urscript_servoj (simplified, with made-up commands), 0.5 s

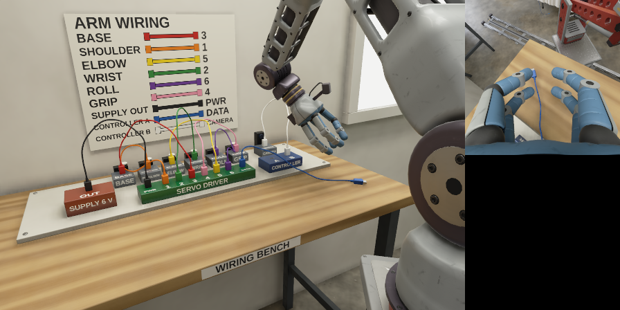R joints 60 40 96 -32 79 -117, 420 -479 122, -68 14 -72, 27 96 -7, 30, tips 18 -23 146, 18 23 147, -18 23 147, -18 -23 147. Torso joints 380. Camera 481 345 376, 24 -91 -34, -97 -24 -4
servoj([1.0460, 0.6926, 1.6672, -0.5562, 1.3872, -2.0373])
rq_move(195)
set_thumb([0.018, -0.023, 0.146])
set_index([0.018, 0.023, 0.147])
set_middle([-0.018, 0.023, 0.147])
set_ring([-0.018, -0.023, 0.147])
set_torso([0.380])

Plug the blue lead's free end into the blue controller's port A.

servoj([1.0646, 0.8305, 1.6697, -0.7540, 1.4458, -2.0788])
set_thumb([0.018, -0.022, 0.146])
set_ring([-0.018, -0.022, 0.147])
